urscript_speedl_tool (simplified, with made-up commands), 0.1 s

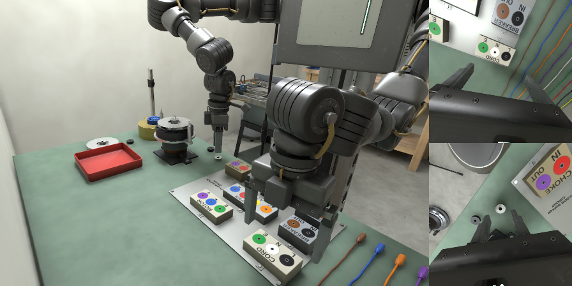R 21 338 755, 0 100 0, 9 0 -100, 44. L 118 294 317, 0 100 0, 74 0 -67, 110. Base. Camera 1253, 1 40 92, 100 -3 0

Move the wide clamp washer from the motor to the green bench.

right: speedl(in_tool([-0.093, -0.029, -0.218, -0.02, -0.01, 0.27]), a=5)
right: rq_move(153)
left: speedl(in_tool([0.000, 0.000, 0.000, 0.00, 0.00, 0.00]), a=5)
left: rq_move(0)
set_base([0.000, 0.000, 0.00])
